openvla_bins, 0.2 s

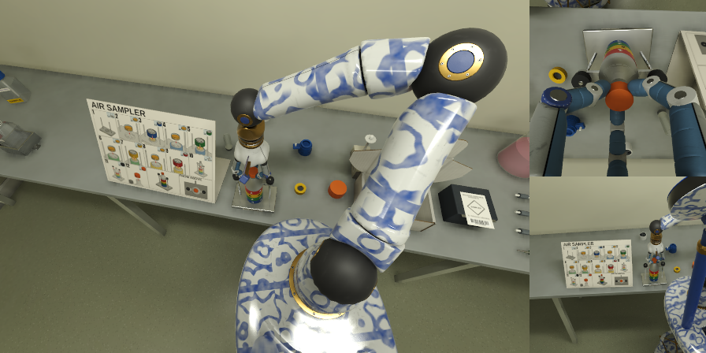R -33 -14 696, -1 50 87, -77 -55 31, 23, tips 0 -17 146, 18 10 144, -18 10 145. Base. Head -6 60. Camera 783, 0 -50 -87

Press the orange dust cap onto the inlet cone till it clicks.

128 127 127 128 128 128 14 128 128 128 128 128 128 128 128 128 128 128 128 128 128
